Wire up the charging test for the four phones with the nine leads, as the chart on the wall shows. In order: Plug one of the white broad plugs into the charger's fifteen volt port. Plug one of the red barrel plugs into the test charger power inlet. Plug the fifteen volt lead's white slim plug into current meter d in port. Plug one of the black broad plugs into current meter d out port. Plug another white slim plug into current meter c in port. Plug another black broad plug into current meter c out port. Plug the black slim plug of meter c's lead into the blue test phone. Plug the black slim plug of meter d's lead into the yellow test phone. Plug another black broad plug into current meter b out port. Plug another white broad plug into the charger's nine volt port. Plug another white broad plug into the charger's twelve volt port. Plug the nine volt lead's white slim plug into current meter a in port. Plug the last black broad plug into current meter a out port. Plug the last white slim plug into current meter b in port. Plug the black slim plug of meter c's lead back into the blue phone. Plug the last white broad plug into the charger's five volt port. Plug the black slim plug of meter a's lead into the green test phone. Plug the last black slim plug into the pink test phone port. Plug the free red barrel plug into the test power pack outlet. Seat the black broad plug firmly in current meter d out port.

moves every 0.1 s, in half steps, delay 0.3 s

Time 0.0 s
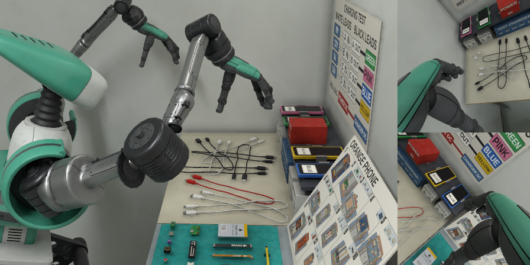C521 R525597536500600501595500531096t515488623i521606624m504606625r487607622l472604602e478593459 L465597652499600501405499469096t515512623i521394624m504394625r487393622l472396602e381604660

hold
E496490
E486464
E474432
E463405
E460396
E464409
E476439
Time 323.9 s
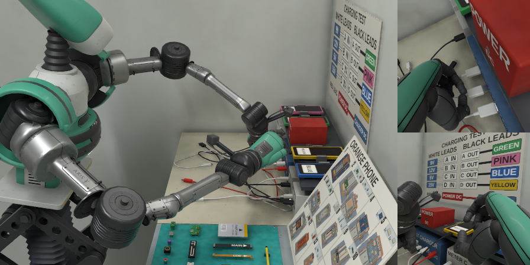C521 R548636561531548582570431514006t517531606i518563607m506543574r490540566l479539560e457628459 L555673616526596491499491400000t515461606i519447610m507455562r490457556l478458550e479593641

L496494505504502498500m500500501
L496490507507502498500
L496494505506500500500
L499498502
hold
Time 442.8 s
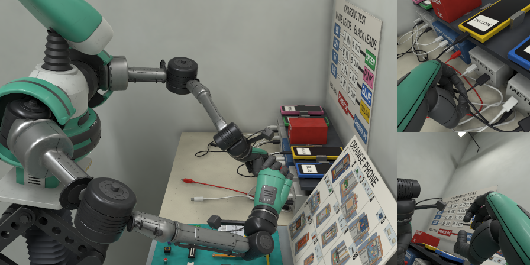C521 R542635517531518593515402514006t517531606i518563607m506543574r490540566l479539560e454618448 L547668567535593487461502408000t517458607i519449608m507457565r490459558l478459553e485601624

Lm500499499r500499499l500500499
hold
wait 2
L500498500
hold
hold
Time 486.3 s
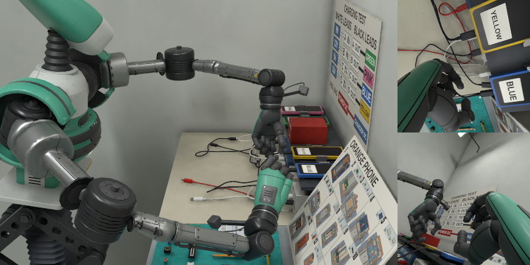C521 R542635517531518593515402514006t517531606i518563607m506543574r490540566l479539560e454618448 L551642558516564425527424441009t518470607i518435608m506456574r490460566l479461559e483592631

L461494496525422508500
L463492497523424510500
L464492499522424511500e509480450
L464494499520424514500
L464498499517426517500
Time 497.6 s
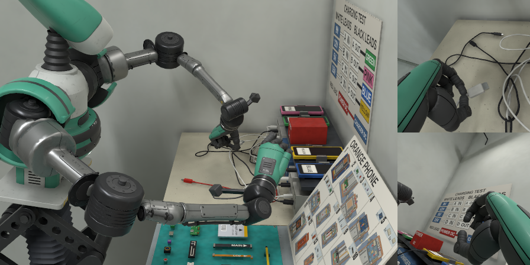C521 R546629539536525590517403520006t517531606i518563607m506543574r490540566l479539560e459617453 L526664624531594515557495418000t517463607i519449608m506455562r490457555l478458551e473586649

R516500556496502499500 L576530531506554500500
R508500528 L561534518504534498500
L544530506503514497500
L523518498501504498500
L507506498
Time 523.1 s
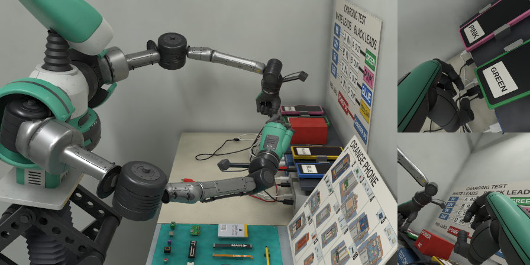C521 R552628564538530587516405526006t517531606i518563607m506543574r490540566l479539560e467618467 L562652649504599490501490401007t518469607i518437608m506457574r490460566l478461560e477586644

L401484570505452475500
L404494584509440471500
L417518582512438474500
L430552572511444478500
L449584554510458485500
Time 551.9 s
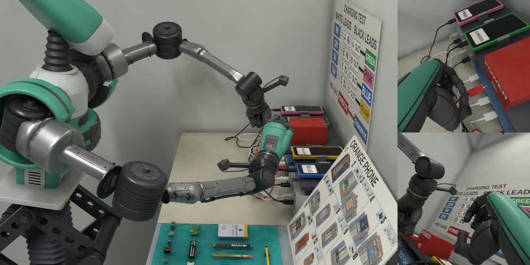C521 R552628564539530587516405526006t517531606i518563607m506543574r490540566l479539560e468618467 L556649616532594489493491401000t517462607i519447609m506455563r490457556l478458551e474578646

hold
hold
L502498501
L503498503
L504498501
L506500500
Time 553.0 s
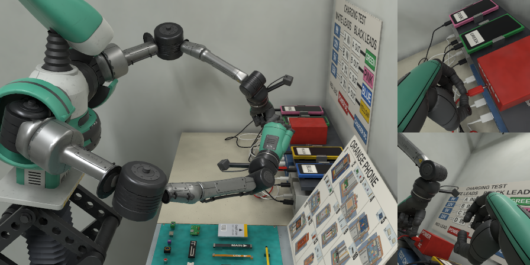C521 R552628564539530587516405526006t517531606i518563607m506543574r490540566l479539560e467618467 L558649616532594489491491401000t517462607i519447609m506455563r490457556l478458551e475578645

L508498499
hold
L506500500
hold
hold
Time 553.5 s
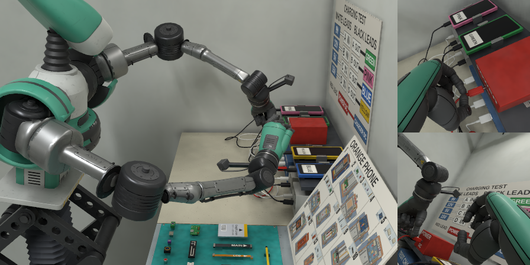C521 R552628564539530587516405526006t517531606i518563607m506543574r490540566l479539560e468618467 L559648616531594489492491401000t517462607i519447609m506455563r490457556l478458551e475578644

L508498499
L513498498
L514500496
L515502497
L517500499500500500500
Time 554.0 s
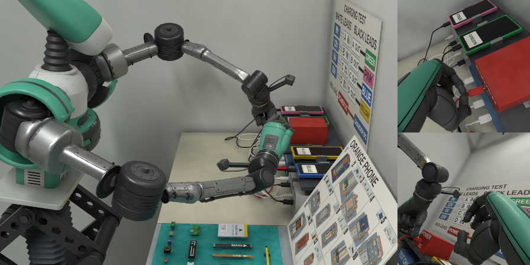C521 R552628564539530587516405526006t517531606i518563607m506543574r490540566l479539560e467618467 L559648616532594489492491401000t516462607i519447609m506455563r490457556l478458551e476578643

L520498498
L515500497
L511498499
L503500500
L496500499
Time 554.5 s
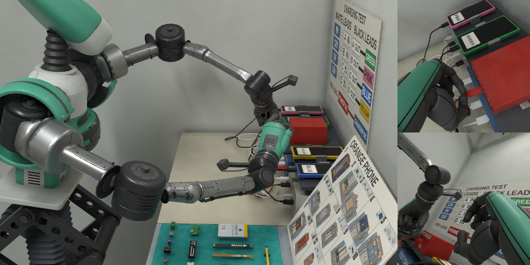C521 R552628564539530587516405526006t517531606i518563607m506543574r490540566l479539560e467618467 L561649616531594489492491401000t516462607i519447609m506455563r490457556l478458551e477579642

L494500500
Lt504481487i504518485
Lt503485491i503515489m500500499l500500499
Lt503487492i503513491
R498498499497504500500 Lt502490494i502510493
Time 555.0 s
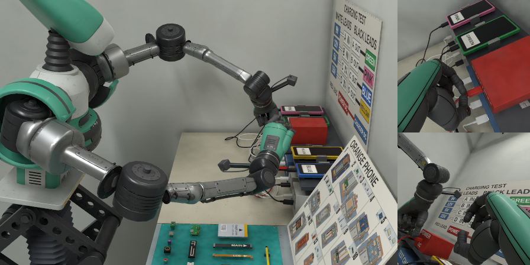C521 R553628563539530587516405526006t517531606i518563607m506543574r490540566l479539560e468618467 L561649616532594489491491401000t516462607i519447609m506455563r490457556l478458551e476579643

R496494489486518507500 Lt500497498i500504498m500500501l500500501
R491490479476534513500 Lt499500500i500499500m500500501
R487486476472540518500 Lt500501500i500498500
R484486479470540519500 Lt500502500i500497500
R487488476469540521500e453592512 L497496500t500505500i499494500m500500502r500501502l501500501
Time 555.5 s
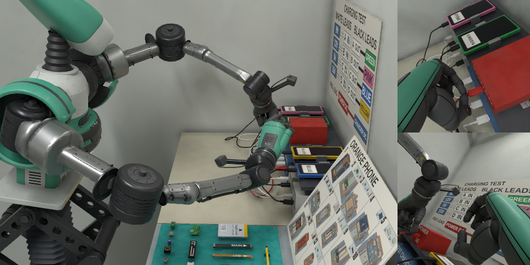C521 R553628562545537581522407530006t517531606i518563607m506543574r490540566l479539560e466618464 L561649616531594489492491401000t517462607i519447609m506455562r490457556l478458551e476579643

R492494469464546527500e468574531 L480478504t500508501i499491499m500501506r500502504l501502505
R497494461463556531500e496542541 L460456510t501505500i499493499r500504505l501501503
R494500461463560537500e519510543 L431458525500502497500m500500506r500502506l501502505
R493512462465558541500e546460526 L408476543501506496500m500500506r500500504l501501504
R495516466466556542500e565418516 L397500556502512491500m500500502r500499503e410524599
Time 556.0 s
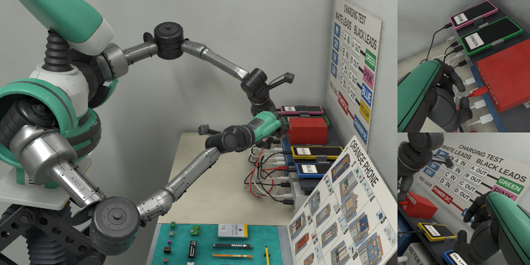C521 R550626553559568544554427541006t517531606i518563607m506543574r490540566l479539560e455635461 L558646617532594489492491401005t516468607i518440608m506456567r490458558l478459554e475578644

R498524462468556546500e570396520 L394526559503518487500t500499500m500500502r500500502l500500502e396556603
R500526460473556550500e564394533 L404552554506518487500m500500502r500500502e396572588
R501522459476554550500e553398543 L414570545506516490500m500500502r500500502l500500501e407570563
R501518462481544544500e537420542 L436570532505512494500e429556540
R502512470487532534500e524444534 L456556520505508497500m500500501
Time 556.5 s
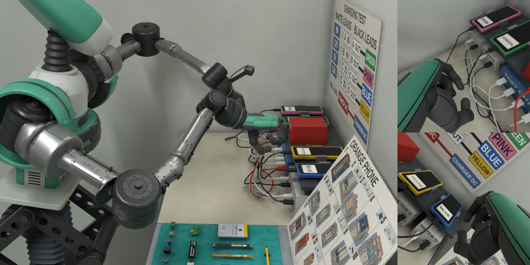C521 R548632541536593494592466518006t517531606i518563607m506543574r490540566l479539560e466623467 L533644629538591487481494402007t518469607i518437608m506456572r490460564l479461559e455580667

R501508483493518520500e513468522 L477532512504504498500
L492512503
hold
R498500499500500500500
R497498497 L498498499
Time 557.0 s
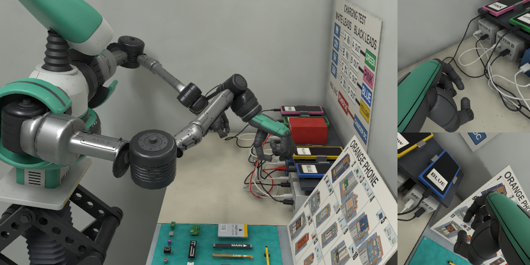C521 R546636533502597477599496491006t517531606i518563607m506543574r490540566l479539560e474605476 L521658635542590488473500404006t518468607i518437608m507456574r490460566l479461559e438593677

R482488484511502499500 L495486478502500504500i500501500
R460474463524502500500 L492468451505500507500
R443460438537504497500 L487452423507498511500
R431454417548508496500 L482442403510496513500
R443468401558510497500 L486448390511496509500
R461488388565510495500 L491462384512496502500e608456408
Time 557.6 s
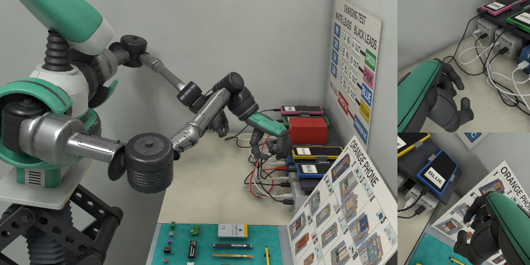C521 R542633530502599485599496489006t517531606i518563607m506543574r490540566l479539560e472606469 L519655631540591489473500404006t518468607i518438608m507456574r490460566l479461559e442591675

R474498386569510493500 L498482380512494492500e609456385
R478500387567510492500 L503494376513494485500e601446363
R481502405555508491500 L504504375514496480500e582436339
R485498429542508491500 L506504376513498479500e557432325
R490500460525506495500 L510510380513498479500e537458318
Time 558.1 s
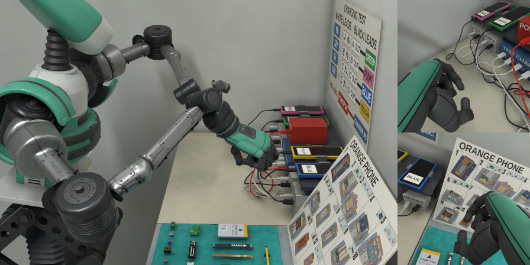C521 R530627506509593536598498480006t517531606i518563607m506543574r490540566l479539560e444612438 L516644603537593500477509403006t518468607i518438608m507456574r490460566l479461559e468580655

R497496485 L515512381514500478500e524496336
L528526390514502478500
L546538400512502476500e514574385
L560546409512504474500e511610410
L566550417512506474500e503626429
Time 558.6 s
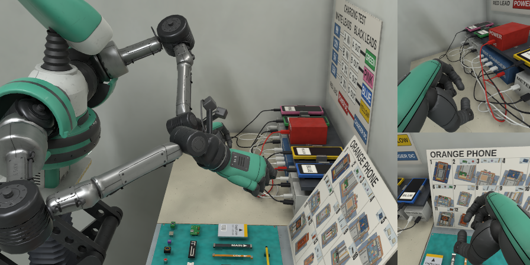C521 R527626492517576562597500474006t517531606i518563607m506543574r490540566l479539560e422608427 L520646571554583513484526405006t518468607i518438608m507456574r490460566l479461559e483569610

L573558436511506478500e491620440
L579564457507504482500e480612449
L570556483505504488500e481590470
L553542503e485562490
L532526509e492534501
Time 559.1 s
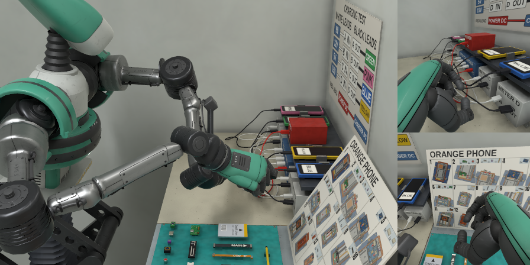C521 R527626492517576562597500474006t517531606i518563607m506543574r490540566l479539560e422608427 L536658548571568521489540409006t518468607i518438608m507456574r490460566l479461559e484596585

Le499512504
L502502504501502498500
hold
L503500503
L506508505500504500500
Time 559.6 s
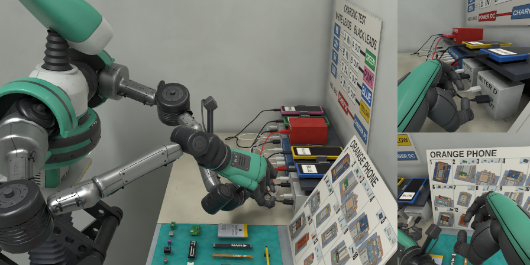C521 R527626492517577562597500474006t517531606i518563607m506543574r490540566l479539560e422608427 L548667546574564521490542410006t518468607i518438608m507456574r490460566l479461559e480610580

L512518508500508500500e501518517
L516520509e498526514
L516518509e496524505
L515512505e494518500
L511510502e493514499
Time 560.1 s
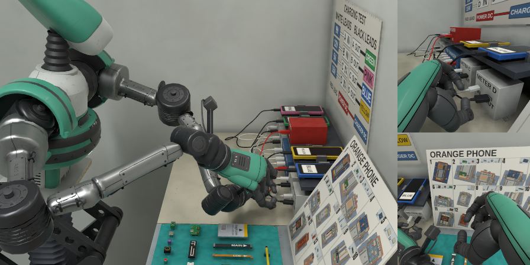C521 R527626492517576562597500474006t517531606i518563607m506543574r490540566l479539560e422608427 L550669547575563519487543410006t518468607i518438608m507456574r490460566l479461559e480612582

L506504502
L502502501
hold
hold
Lt500499500i500502500
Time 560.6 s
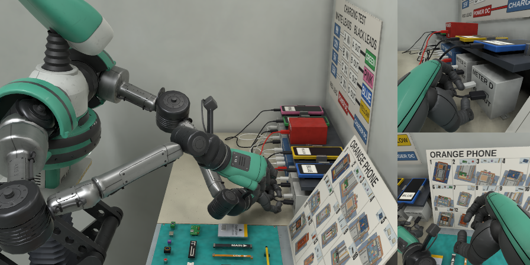C521 R527626492517576562597500474006t517531606i518563607m506543574r490540566l479539560e422608427 L553673548575563519487543410006t518468607i518438608m507456574r490460566l479461559e479617582

Lt500495500i501505500
Li501505500
Lt500501500i501505500
Lt500503499i500505500
Lt500503499i500505499
Li500505499
Li501505499
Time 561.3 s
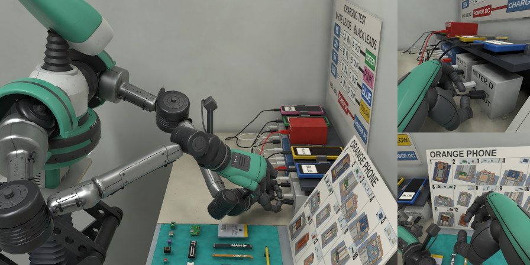C521 R527626492517576562597500474006t517531606i518563607m506543574r490540566l479539560e422608427 L553673548575563519487543410001t517465607i519443608m507456574r490460566l479461559e479617582

Li501504499
Li501504499
Lt501495498i501503498m500500499
Lt502487495i502509494m500500497r500500497l500500498
Lt502480490i503515488
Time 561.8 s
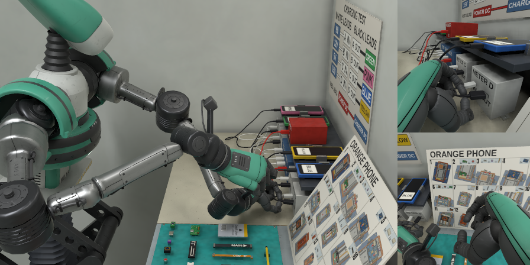C521 R527626492517576562597500474006t517531606i518563607m506543574r490540566l479539560e422608427 L553673548575563519487543410000t517468606i520450608m507456574r490460566l479461559e479617582

Lt503479488i504518486m500500497r500500497l501500497
Lt503479487m500500497r500500497
Lt503482490i504515489m500500497r500500497l501499498
Lm500500497l501500498
Lt502483491m500500497r500500497l500500498
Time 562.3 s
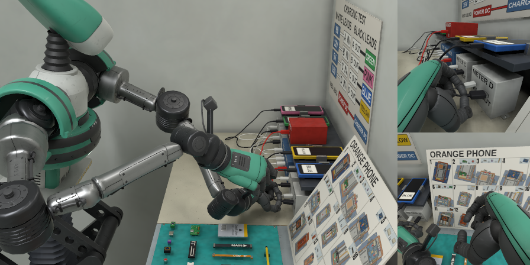C521 R527626492517576562597500474006t517531606i518563607m506543574r490540566l479539560e422608427 L553673548575563519487543411000t517465606i520451607m507456571r490460563l479461557e479617582

L501498496498496499500t503481489i504516487m500500497l500500498
L499498489498490499500t503480487i504518485m500500497r500499497l500500498
L499496483500486500500t503479487m500500497l500499498e472520455
L499496483500486500500l500499498e468522451
L501498490500490500500m500499498r499499499
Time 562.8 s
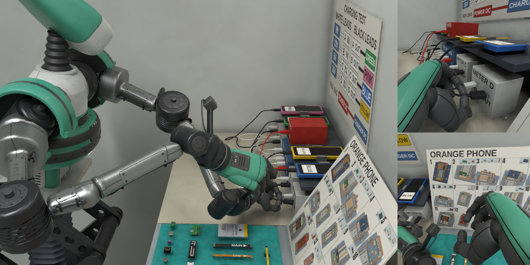C521 R527626492517576562597500474006t517531606i518563607m506543574r490540566l479539560e422608427 L553673548575563519488542410000t517464606i520451607m507456567r490460559l479460554e479617581

hold
hold
Li505519484r500499499l500499499
hold
L503500497
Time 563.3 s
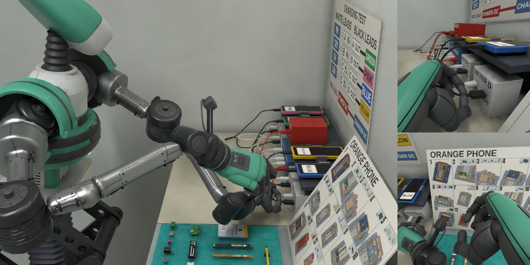C521 R527626492517576562597500474006t517531606i518563607m506543574r490540566l479539560e422608427 L553672546573563527497542409000t517463606i520451607m507455563r490458557l478459552e473620573

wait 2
L503502497
L504502495
L505500494
L508498494
L512498495
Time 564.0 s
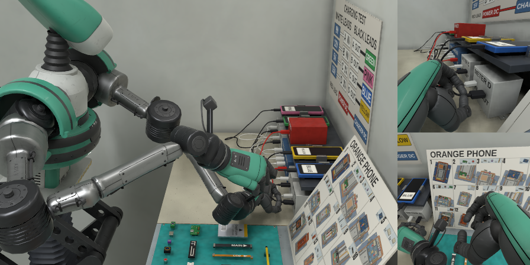C521 R527626492517577562597500474006t517531606i518563607m506543574r490540566l479539560e422608427 L553672545573563527497542409000t517463606i520451607m507455563r490458556l478458551e473620572

L513500498
L513500500
L516500500
hold
hold
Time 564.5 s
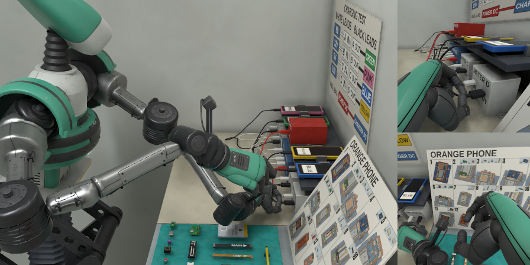C521 R527626492517576562597500474006t517531606i518563607m506543574r490540566l479539560e422608427 L553672545573563527497542409000t516460604i520452607m507455563r490458556l478458551e471621570

hold
L509498502
L503498503
L500498503
L496498502
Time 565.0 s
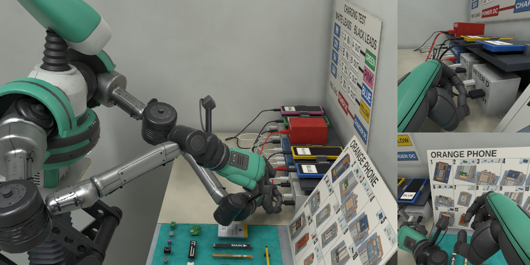C521 R526626492517576562597500474006t517531606i518563607m506543574r490540566l479539560e422608427 L553672545573563527497542409000t515460604i520452607m507455563r490458556l478458551e471621570

L496498502
Lt505482489r500499500
Lt504483490i504516486
Lt504485491i503515488
Li504515487
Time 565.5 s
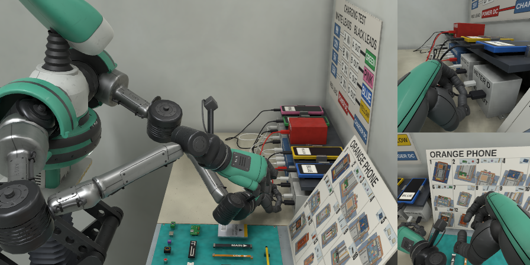C521 R527626492517576562597500474006t517531606i518563607m506543574r490540566l479539560e422608427 L553672545573563526497542409000t516460605i520453607m507455563r490458556l478458551e473620573

Lt505483489i504517485
Lt505482488
Lt504487492i503511490m500500502r500501502l500501501
Lt503498498i500497497m499500504r500501503l501502505
Lt502507501i498487500m499501509r500502508l500501506
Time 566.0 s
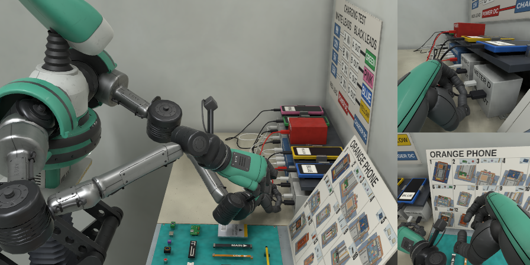C521 R527626492516576562597500474006t517531606i518563607m506543574r490540566l479539560e422608427 L553672546573563527497542409000t515460605i520452607m507455563r490457556l478458551e473620573

Lt502509503i498486501m500501506r500502507l501502507
Lt502509503i498487501
Lt501504501i499494501m500500502r500501503
Lt500500499i500499500m500500502l500500501
Lt500499499i500502500m500500503
Lm500500502
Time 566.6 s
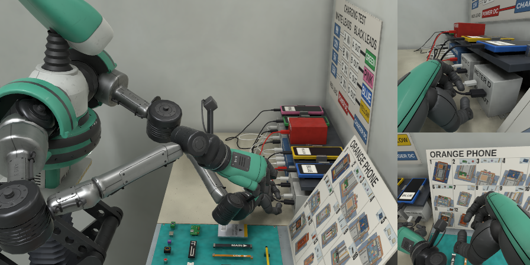C521 R527626492517576562597500474006t517531606i518563607m506543574r490540566l479539560e422608427 L552672545573563526497542409006t517468607i518438608m507456571r490460564l479461558e473620573

L497498500500502500500m500500502
L490490502500506500500e518496531
L483480504500508500500e528494550
L484476507500508500500e527492549
L486480504500508500500
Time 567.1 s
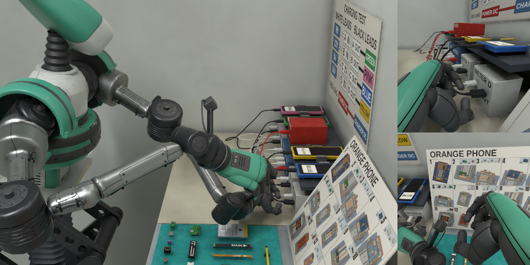C521 R527626492517576562597500474006t517531606i518563607m506543574r490540566l479539560e422608427 L552672545574563526495542409006t518468606i518438608m507456574r490460566l479461559e474620574

L493488502
L496496502
hold
hold
L475476492e510474503
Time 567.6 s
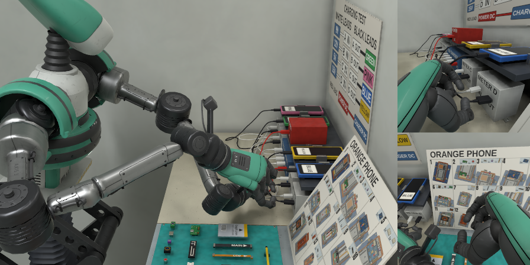C521 R527626492517576562597500474006t517531606i518563607m506543574r490540566l479539560e422608427 L549668546575563521490542410006t518468606i518438608m507456574r490460566l479461559e479618584

L449452486499502502500e523418498
L431438512495500509500e529366512
L422436552492494519500e526354541
L420438579489492525500e519374574
L423442590488494529500e509396597
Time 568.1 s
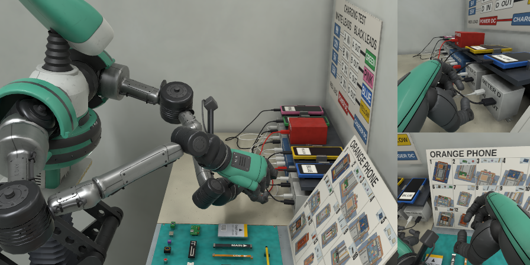C521 R527626492516576562597500474006t517531606i518563607m506543574r490540566l479539560e422608427 L542661545575564519488541410006t518468606i518438608m507456574r490460566l479461559e482611584

L437446599487496531500e496402610
Re498500499 L450454610485496530500e477394610
L467462619485496527500e461402619
L479468626485498527500
L486472627486500525500
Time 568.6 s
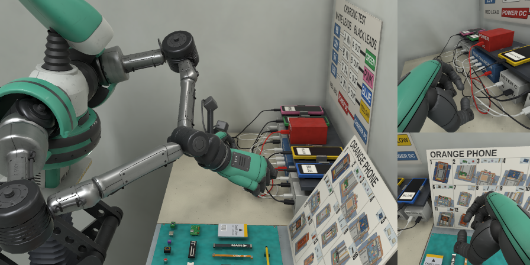C521 R527626492516576562597500474006t517531606i518563607m506543574r490540566l479539560e422608427 L522647567558581513483528405006t518468606i518438608m507456574r490460566l479461559e485578605

L488476624486500522500
L491480600489500519500e433510622
L493484570493500515500
L496492536
hold
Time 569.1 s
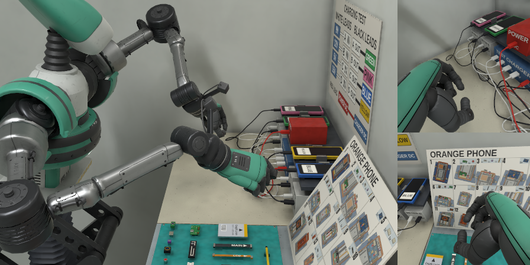C521 R527626492517576562597500474006t517531606i518563607m506543574r490540566l479539560e422608427 L516640598539592501479510403006t518468606i518438608m507456574r490460566l479461559e471564641

L500500500
hold
hold
hold
hold
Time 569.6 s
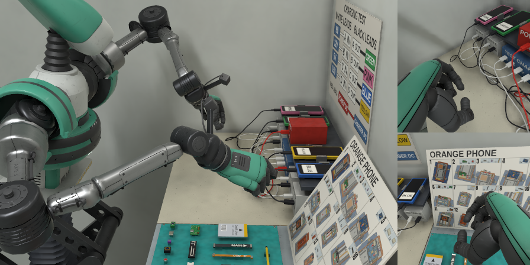C521 R527626492517576562597500474006t517531606i518563607m506543574r490540566l479539560e422608427 L515638605535594499478507403006t518468606i518438608m507456574r490460566l479461559e464566653

hold
hold
hold
hold
hold
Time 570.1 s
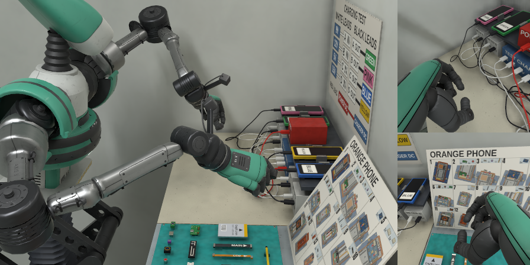C521 R527626492517576562597500474006t517531606i518563607m506543574r490540566l479539560e422608427 L515638605535594500478507403006t518468606i518438608m507456574r490460566l479461559e464566653

hold
hold
hold
hold
hold
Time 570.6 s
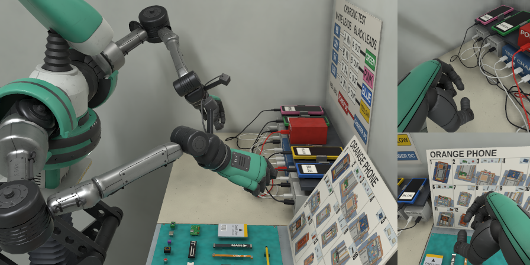C521 R527626492517576562597500474006t517531606i518563607m506543574r490540566l479539560e422608427 L515638605535594500478507403006t518468606i518438608m507456574r490460566l479461559e464566653

done
